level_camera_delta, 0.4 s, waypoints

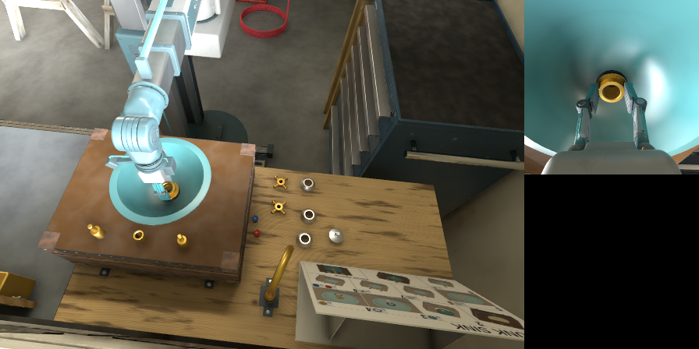R -234 703 357, 0 100 0, 0 0 100, 41. Camera 823, 3 87 49, 100 -3 0

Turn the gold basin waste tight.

R501501498499619500490
